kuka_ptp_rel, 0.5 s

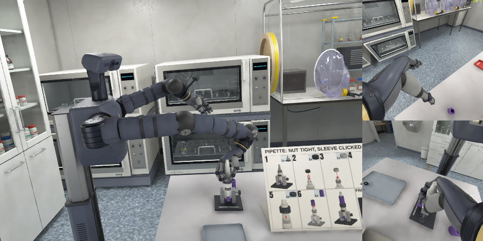R joints 94 3 -139 32 -49 115 36, 567 -237 1029, -6 -48 -88, -99 12 0, 0, tips 18 51 115, 22 59 122, 6 71 124, -10 40 61, -21 39 55. L joints 105 23 -84 111 61 -115 153, 543 72 1245, 50 -23 -84, -42 -91 0, 96, tips 15 12 123, 21 -106 124, 4 -106 125, -13 -107 122, -28 -104 102. Torso joints 782. Base. Camera 326 -1211 1554, 6 97 -25, 99 -9 -8

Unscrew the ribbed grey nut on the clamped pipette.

R: PTP_REL {A1 7.74, A2 7.81, A3 8.42, A4 32.46, A5 -22.63, A6 -9.25, A7 -8.20}
R: GRIP(29.6)
R: SET_thumb({thumb_x -3.1, thumb_y -30.2, thumb_z 9.4})
R: SET_index({index_x 2.7, index_y 16.8, index_z 5.3})
R: SET_middle({middle_x 0.4, middle_y 10.6, middle_z 6.1})
R: SET_ring({ring_x -0.9, ring_y 1.0, ring_z 7.2})
R: SET_little({little_x -1.1, little_y -0.9, little_z 5.8})
L: PTP_REL {A1 0.16, A2 -0.01, A3 0.18, A4 0.35, A5 0.22, A6 -0.33, A7 0.26}
